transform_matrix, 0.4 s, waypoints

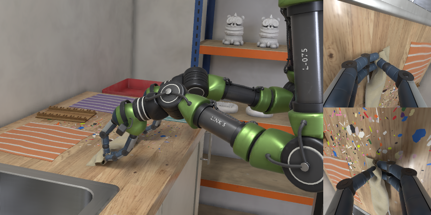R 478 -109 949, 48 1 -88, -88 2 -48, 0, tips 0 -7 143, 12 8 145, -12 7 145. L 475 118 949, 48 0 -88, 88 4 48, 0, tips 0 6 146, 12 -5 147, -12 -5 148. Base. Camera 86 950 1330, 28 -92 -27, -95 -30 5
right matrix: -0.015 -0.876 0.482 0.478 -1.000 0.022 0.008 -0.109 -0.017 -0.482 -0.876 0.949; gripper: 0.000; thumb: 0.000 -0.007 0.143; index: 0.012 0.008 0.145; middle: -0.012 0.007 0.145
left matrix: -0.036 0.876 0.480 0.475 0.999 0.038 0.005 0.118 -0.014 0.480 -0.877 0.949; gripper: 0.000; thumb: 0.000 0.006 0.146; index: 0.012 -0.005 0.147; middle: -0.012 -0.005 0.148
base: 0.000 0.000 0.000

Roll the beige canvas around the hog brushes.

right matrix: -0.016 -0.882 0.471 0.477 -1.000 0.023 0.008 -0.108 -0.018 -0.470 -0.882 0.948; thumb: 0.000 0.000 0.140; index: 0.012 0.003 0.142; middle: -0.012 0.001 0.142
left matrix: -0.040 0.882 0.470 0.475 0.999 0.044 0.002 0.119 -0.019 0.469 -0.883 0.949; thumb: 0.000 -0.010 0.138; index: 0.012 0.007 0.141; middle: -0.012 0.008 0.142
